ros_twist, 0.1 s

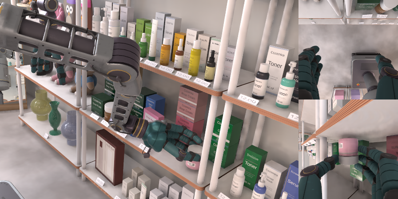R 857 -444 86, 66 -67 -34, 71 71 -1, 68, tips 0 -48 231, 37 45 234, 0 49 235, -37 36 233. L 602 327 254, 0 0 -100, 0 -100 0, 202, tips 0 120 232, 37 -117 235, 0 -117 235, -37 -117 235. Camera -141 -1132 798, 66 65 -38, 72 -69 8

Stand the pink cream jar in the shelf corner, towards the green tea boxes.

right_twist: {linear: {x: 0.009, y: -0.009, z: -0.039}, angular: {x: 0.00, y: 0.00, z: 0.00}}
right_gripper: {position: 0.053}
right_thumb: {thumb_x: 0.000, thumb_y: 0.000, thumb_z: 0.000}
right_index: {index_x: 0.000, index_y: 0.000, index_z: 0.000}
right_middle: {middle_x: 0.000, middle_y: 0.000, middle_z: 0.000}
right_ring: {ring_x: 0.000, ring_y: 0.000, ring_z: 0.000}
left_twist: {linear: {x: 0.000, y: -0.001, z: 0.000}, angular: {x: 0.00, y: 0.00, z: 0.00}}
left_gripper: {position: 0.202}
left_thumb: {thumb_x: 0.000, thumb_y: 0.000, thumb_z: 0.000}
left_index: {index_x: 0.000, index_y: 0.000, index_z: 0.000}
left_middle: {middle_x: 0.000, middle_y: 0.000, middle_z: 0.000}
left_ring: {ring_x: 0.000, ring_y: 0.000, ring_z: 0.000}
